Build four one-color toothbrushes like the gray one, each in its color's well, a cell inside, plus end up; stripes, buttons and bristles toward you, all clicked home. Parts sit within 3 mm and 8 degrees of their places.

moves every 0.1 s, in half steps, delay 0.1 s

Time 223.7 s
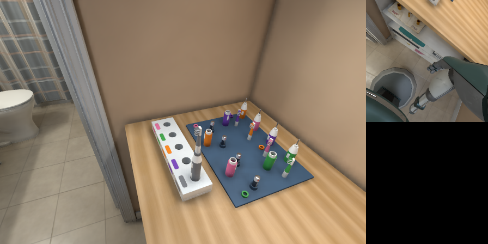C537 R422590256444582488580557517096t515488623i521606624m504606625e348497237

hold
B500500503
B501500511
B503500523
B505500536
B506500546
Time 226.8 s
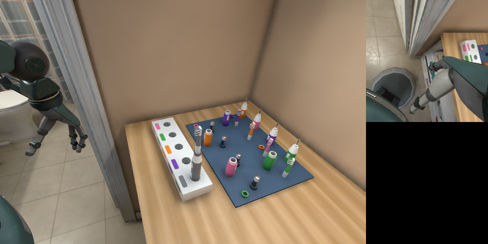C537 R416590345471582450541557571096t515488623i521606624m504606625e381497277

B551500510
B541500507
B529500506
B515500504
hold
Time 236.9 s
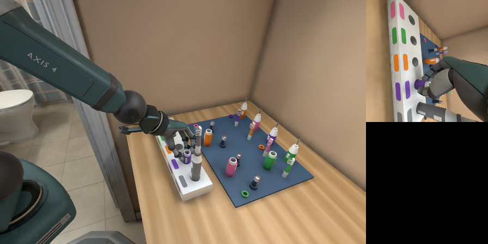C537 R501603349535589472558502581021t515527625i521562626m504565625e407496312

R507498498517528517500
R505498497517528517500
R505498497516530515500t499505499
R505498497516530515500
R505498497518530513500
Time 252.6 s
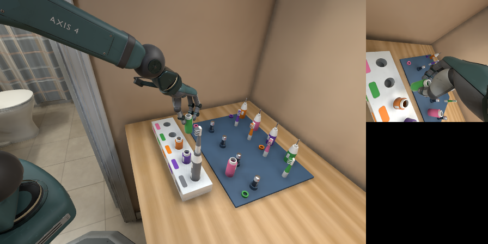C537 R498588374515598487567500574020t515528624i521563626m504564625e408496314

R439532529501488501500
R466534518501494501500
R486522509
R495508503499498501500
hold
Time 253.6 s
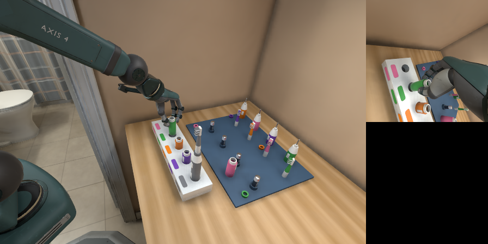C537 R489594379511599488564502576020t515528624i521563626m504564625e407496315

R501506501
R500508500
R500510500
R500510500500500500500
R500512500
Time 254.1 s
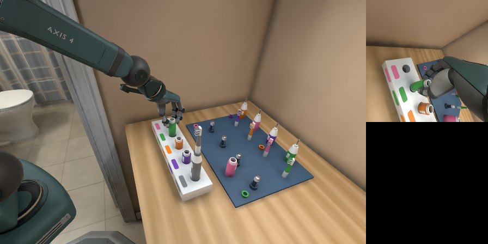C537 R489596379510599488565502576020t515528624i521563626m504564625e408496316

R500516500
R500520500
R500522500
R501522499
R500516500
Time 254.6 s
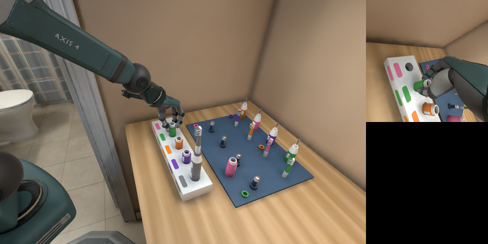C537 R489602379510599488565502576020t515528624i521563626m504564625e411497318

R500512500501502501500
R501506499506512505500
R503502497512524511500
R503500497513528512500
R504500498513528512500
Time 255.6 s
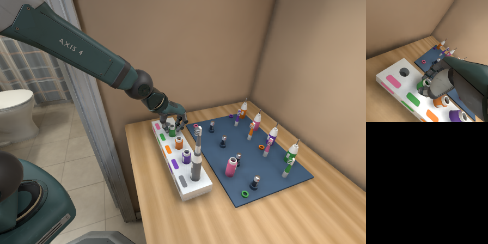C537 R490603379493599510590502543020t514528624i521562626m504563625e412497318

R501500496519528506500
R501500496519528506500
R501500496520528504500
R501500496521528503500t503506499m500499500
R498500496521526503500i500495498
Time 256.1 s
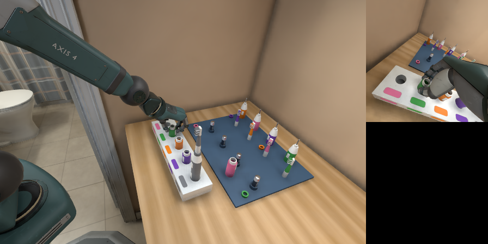C537 R490603379492596528598502521020t514528624i521562626m504564625e411497317

R500500494523526502500
R500502494526526501500t501506499i500495499
R498502496526524501500
R498502496524522500500
R498502496527522497500
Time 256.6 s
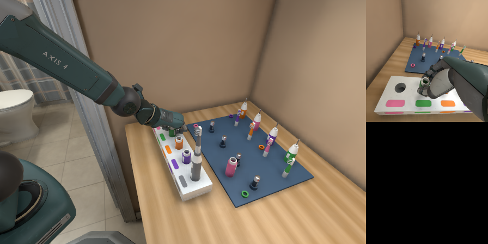C537 R490603378500585552600502496021t516527625i522562626m504564625e409496315

R497504495527520497500
R498502496515512498500
hold
hold
R499500501500500500500
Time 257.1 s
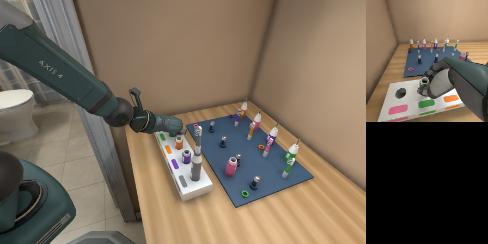C537 R490603378507578562599502487021t516527625i522562626m504564625e409496315

Rt500505499i499497499m500499500
Rt500502500i500499500m500499500
Rt500499500i500501500m500501500
Rt500497500i500503500m500503500
Rt500495500i500505500m500505500
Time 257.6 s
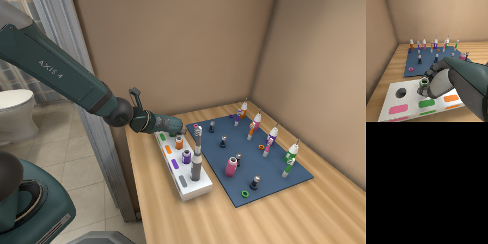C537 R490603378507578562599502487024t515525625i522564626m504565625e409496315

Rt500495499i500509499m500507500
Rt500498499i500506499m500504500
hold
R501500501497498500500t500501500
R501500501487492502500
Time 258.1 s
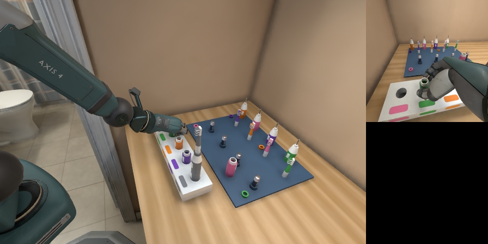C537 R490603378506579561599502488034t515522624i522571625m504571625e409496315

R503500503476484503500
R502500504472478502500
R502500504472476502500
R502498504473476500500
R502498504474474499500
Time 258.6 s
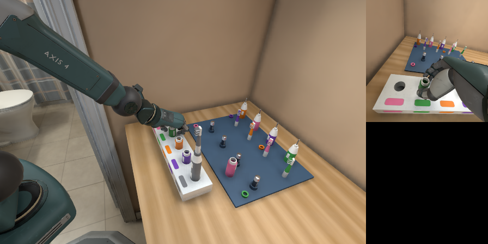C537 R490603378496591541600502507034t515522624i522571625m504571625e410496316

R500500506476472497500
R500500506477472496500
R500498506477472496500
R499498504478472494500
R499500504480472493500
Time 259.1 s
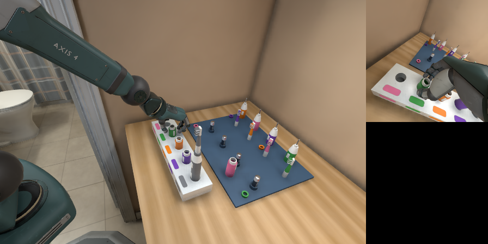C537 R490603378492598518595502532034t515522624i522571625m504571625e411497317

R499500504480470493500
R499500504481470491500
R498500506483470493500
R498498506484470491500
R497500503484470488500
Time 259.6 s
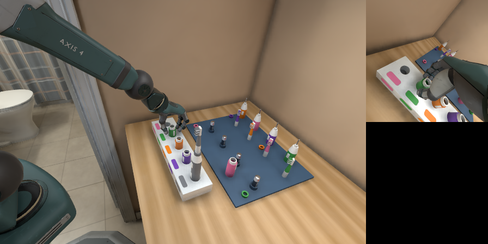C537 R490603379497600499582502557034t515522624i522571625m504571625e412497318

R496500502485470487500
R495500503485470487500
R496500504485470487500
R497500503486470485500
R496500502488470484500
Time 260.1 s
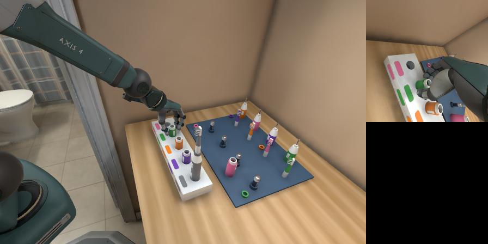C537 R490603379513598487563502578034t515522624i522571625m504571625e412497318

R494502500488472484500
R494502500489472482500
R496502502489472479500
R496502502489472479500
R494502500490474478500
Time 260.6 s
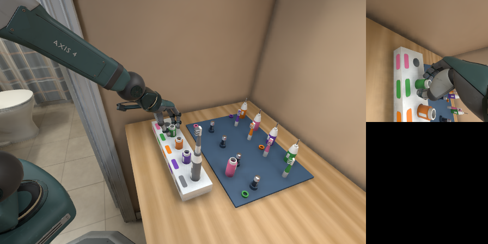C537 R489604379535592483540502592034t515522624i522571625m504571625e410497318

R494502500492474476500
R493502499493476475500
R494502498491476474500
R496502499493478475500
R497502500496488483500
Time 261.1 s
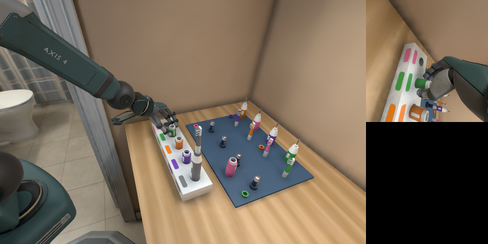C537 R489604378559580487519502598034t515522624i522571625m504571625e408496316

hold
hold
R499502499i499501500m500501500
R499502499500500500500t500504499i499498500m500499500
Rt500505500i500496500m500496500
hold
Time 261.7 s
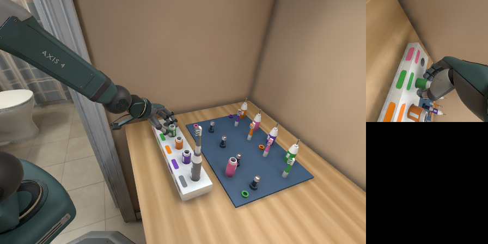C537 R488604378561578488517502599031t515524624i521570625m504571625e408496316

Ri500496500m500496500
Rt500503500i500496500m500496500
Rt500504500i500496500m500496500
Rt500499500i500496500m500496500
Rt500502500i500499500m500500499
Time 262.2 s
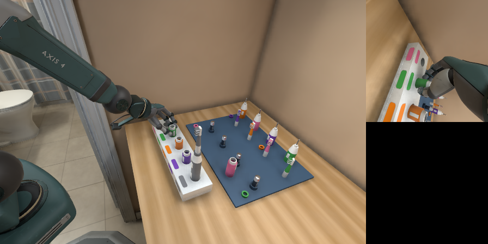C537 R488604378561578488517502599023t515528625i521565625m504565625e408496316

Rt500505498i500498499m500500499
Rt500507498i500499499
R500500500500502503500t500507499i500497499m500498500
R503500500502508513500t500505500
R504498501505518521500m500497500
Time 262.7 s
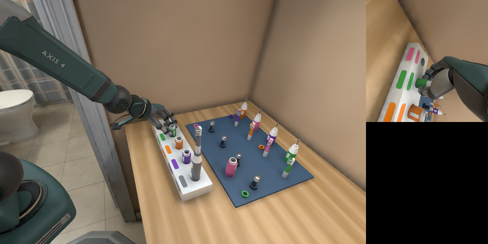C537 R488604378560579488518502598022t515529624i521565625m504566625e408496317

R506498502507522525500t501505499
R506498502507524525500
R504498501507524525500
R506498500508526524500
R506498500511528521500
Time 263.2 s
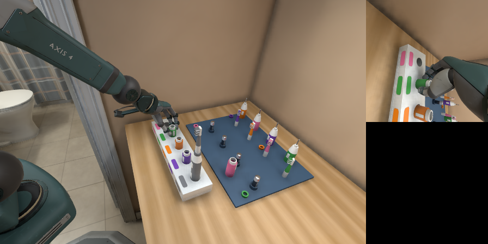C537 R489604379536592483538502592021t515529624i521565625m504565625e410497318

R506498500512528519500
R504498498511528518500
R504498498511528518500
R504500498512528516500
R504500498512528516500
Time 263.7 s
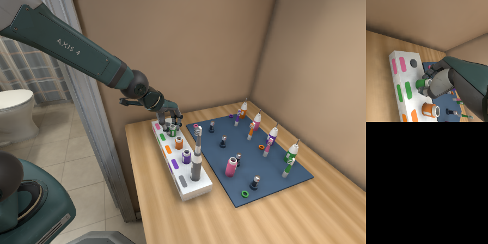C537 R489604378515598486561502579021t515529624i521565625m504564625e412497318

R504498498514530515500
R504498498515530513500
R503500497513530512500
R503500497515528510500
R503500497516530509500
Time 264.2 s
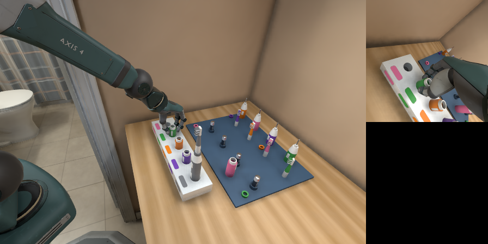C537 R489604378499600497580503560021t515529624i521565625m504564625e412497318

R501500496518530510500
R501500496518530510500
R504500496517528507500
R502500494519528506500
R500500494519528506500
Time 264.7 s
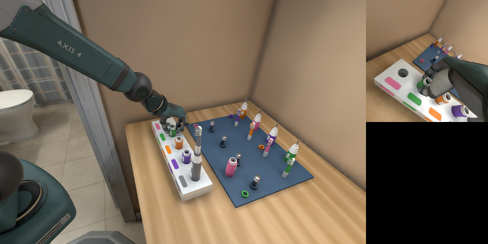C537 R490604378492599513592502539021t515529624i521565625m504564625e412497318

R500500497522528506500
R501502496523528504500
R500502494524528503500
R498502496521524503500
R500500497513514501500
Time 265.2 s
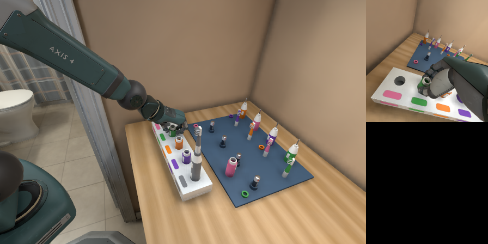C537 R490604378494593535599502513021t515529624i522565625m504564625e410496316

hold
R500500500
hold
Rt501504499
Rt500501500i500499500m500499500
Rt500499500i500501500m500501500
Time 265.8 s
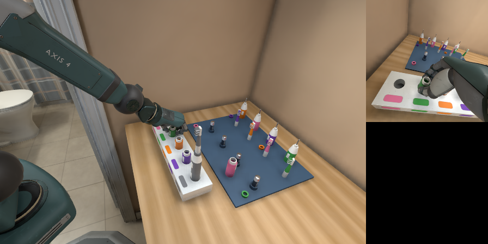C537 R490604378495591541600502507021t515529624i522565625m504564625e410496316

Rt500497500i500503500m500504500
Rt500495500i500505500m500506500
R500500500t500494500i500506500m500506500
Rt500496500i500503500
hold
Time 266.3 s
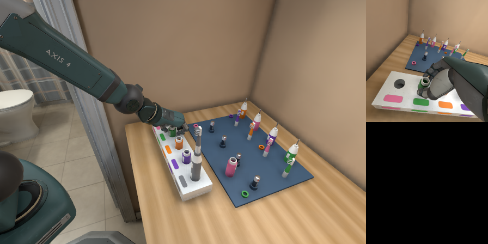C537 R490604378495591541600502507034t515522625i522571625m504571625e410496316

R500496500
R501482499
R505462497i500501500
R520444486493500502500
R538436472485496502500
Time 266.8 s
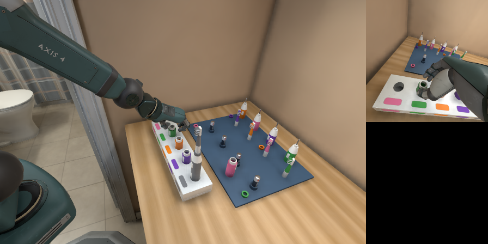C537 R492596376495592539600502507035t515522625i522571625m504572625e406496313

R556446459477492501500
R569464449473490503500
R575482446472486504500
R575492443472482502500
R573498442473480500500
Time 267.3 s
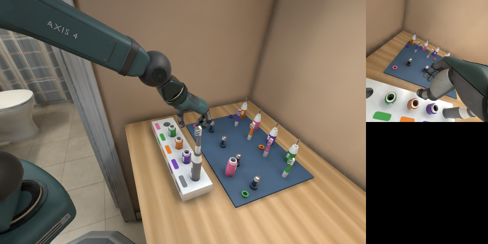C537 R507588365490598518599507516035t515522625i522572625m504572625e411496314

R575500443475480501500
R576502442476480500500
R576504439477480498500
R574512440480482498500
R568520445484486499500
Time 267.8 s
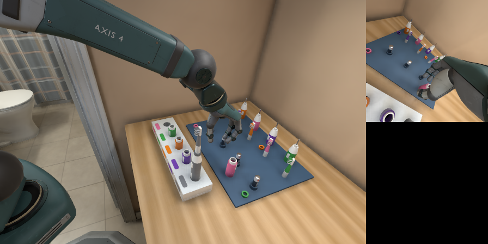C537 R528588349489599493594512532035t515522625i522572625m504572625e426500317

R547530462490492499500
R524532479
R509520490
R502508494499500499500
hold
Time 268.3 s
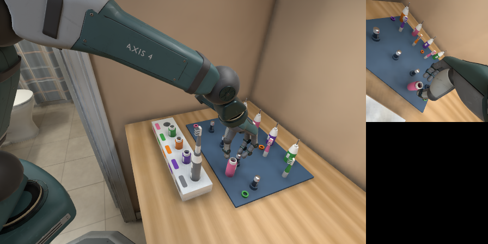C537 R537595342490599486592514536035t515522625i522572625m504572625e437505317

hold
R499512501
R499524501
R500532500
R500534500t500506500i499496500m500495500
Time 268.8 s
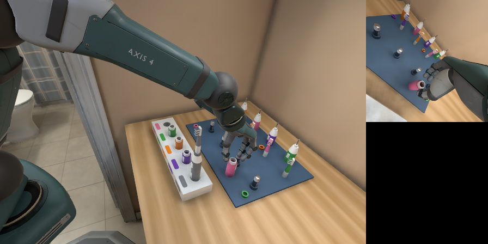C537 R536599342490599486592514536035t515522625i522572625m504572625e438506317

R500530500
R500522500i500496500m500495500
R500510500t500505500i500495500m500495500
Rt500505500m500495500
Rt500500499i500495500m500495500
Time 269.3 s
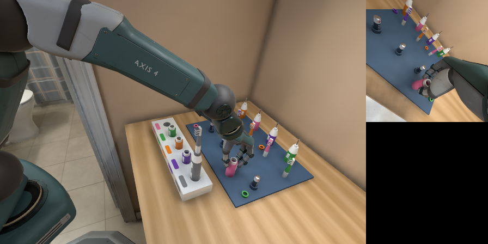C537 R537604342490599486592514536022t515528625i521566625m504565626e440507318

Rt500503499i500499500m500499500
R500500500500500500500t501508498i500497499m501499499
Ri500498499
Rt500508498i500496499m500497499
R499498501
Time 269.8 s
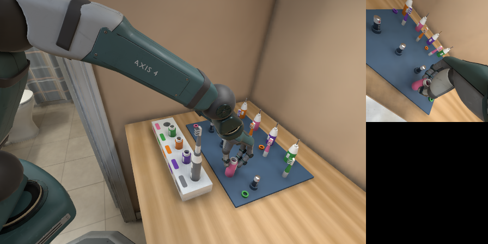C537 R537604342490599486592514536021t515529624i521565625m504565626e440507318

R492484509500498500500
R483470522500494500500
R465466549500488500500
R449472572500484500500
R440476586500480500500
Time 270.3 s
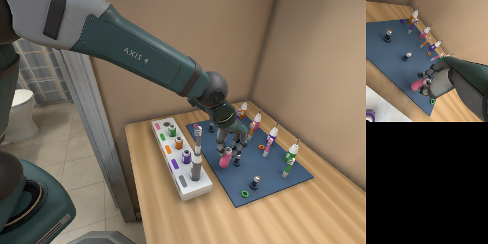C537 R529598351492599486589514544020t515529624i521565626m504564626e433504319

R436480590500478500500
R435482592500478500500
R433482590501478501500
R429482589501478501500
R424484585500476500500
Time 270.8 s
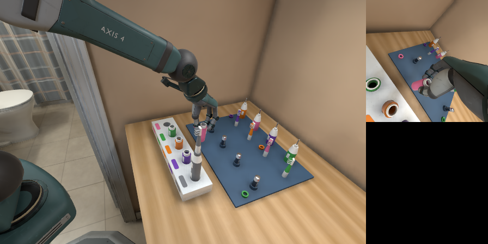C537 R511593374495599484578514561020t515529624i521565626m504564626e423500322

R417484579500476500500
R411484570501478501500
R407492562501478501500
R410502556500478503500t501506499m501496498
R433516539500484503500
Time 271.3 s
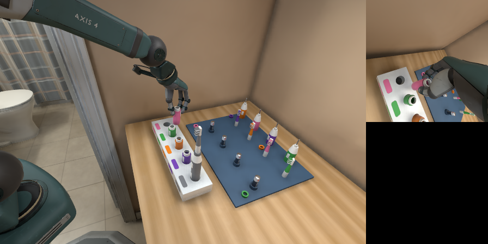C537 R489590391499599483563514576020t515529624i521565626m504564626e414498322

R460528524501492501500
R481522512
hold
hold
R499500501500498500500
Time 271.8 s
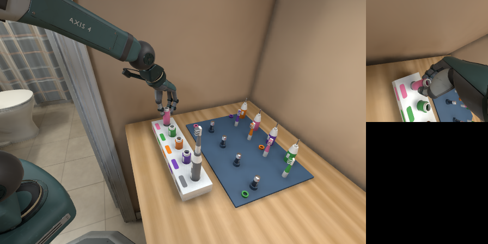C537 R483594394499599484560514579021t515529624i521565625m504564625e413498322

hold
hold
R501502499504504498500
R501506499508508497500
R501508499507506498500
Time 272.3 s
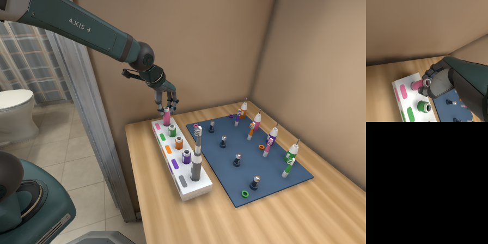C537 R483595394500599487562511578021t515529624i521565625m504564625e412497322

R501510499
R500512500
R500512500
R500516500
R501520499
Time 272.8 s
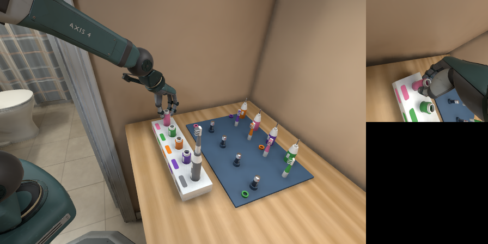C537 R483598394500599488563510577021t515529624i521565625m504564625e413498323

R501524499
R500522500
R500516500t502507498m500498499
R500510500501502501500
R501506499506514505500
